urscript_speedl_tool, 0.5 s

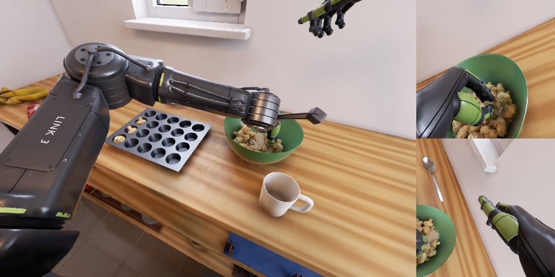R 287 102 460, 0 100 -1, -25 1 97, 0, tips 64 96 80, 23 81 105, 5 84 111, -13 78 105, -32 69 91. L 197 357 391, 25 97 6, -31 14 -94, 5, tips 15 -35 124, 24 -52 124, 7 -58 125, -10 -41 58, -21 -40 53. Base. Head 15 42. Camera 436, 0 67 74, 100 0 0

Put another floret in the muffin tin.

speedl(in_tool([0.000, 0.000, 0.000, 0.00, 0.00, 0.00]), a=5) # right
rq_move(255) # right
set_thumb([0.000, 0.000, 0.000]) # right
set_index([0.000, 0.000, 0.000]) # right
set_middle([0.000, 0.000, 0.000]) # right
set_ring([0.000, 0.000, 0.000]) # right
set_little([0.000, 0.000, 0.000]) # right
speedl(in_tool([0.001, 0.001, -0.004, 0.00, 0.00, 0.00]), a=5) # left
rq_move(255) # left
set_thumb([0.000, 0.000, 0.000]) # left
set_index([0.000, 0.000, 0.000]) # left
set_middle([0.000, 0.000, 0.000]) # left
set_ring([0.000, -0.001, -0.003]) # left
set_little([-0.001, -0.002, -0.003]) # left
set_base([0.000, 0.000, 0.000])
set_head([0.00, 0.00])
